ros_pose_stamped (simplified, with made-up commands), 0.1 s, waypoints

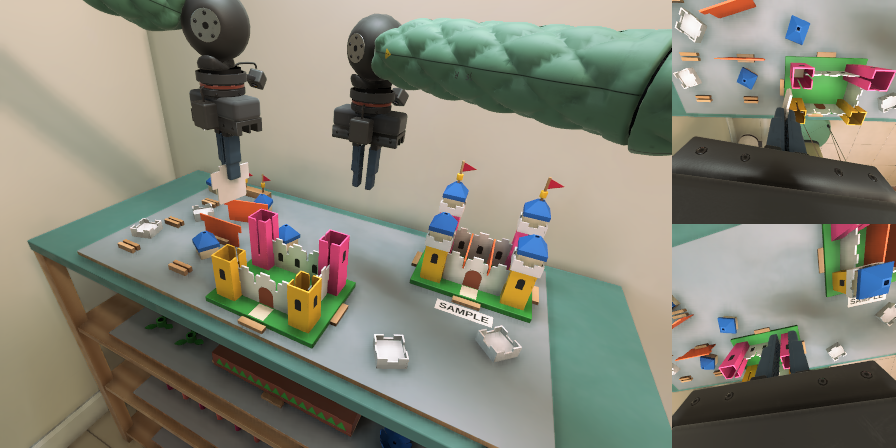R 790 71 200, -1 0 -100, 1 -100 0, 13. L 662 255 220, 0 1 -100, -19 -98 -1, 2. Base. Camera 259 -134 441, 78 37 -51, 46 -89 5
right_pose: {position: {x: 0.7900, y: 0.0713, z: 0.2004}, orientation: {x: -1.000, y: -0.007, z: 0.003, w: 0.002}}
right_gripper: {position: 0.0134}
left_pose: {position: {x: 0.6616, y: 0.2554, z: 0.2197}, orientation: {x: -0.996, y: 0.094, z: 0.002, w: 0.004}}
left_gripper: {position: 0.0022}
base: {forward: 0.0000, left: 0.0000, turn_left: 0.000}

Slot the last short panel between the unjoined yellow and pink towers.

right_pose: {position: {x: 0.7892, y: 0.0708, z: 0.1956}, orientation: {x: -1.000, y: -0.008, z: 0.004, w: 0.003}}
left_pose: {position: {x: 0.6530, y: 0.2285, z: 0.2097}, orientation: {x: -0.999, y: 0.037, z: 0.002, w: 0.002}}
left_gripper: {position: 0.0000}
base: {forward: 0.0001, left: 0.0000, turn_left: -0.001}
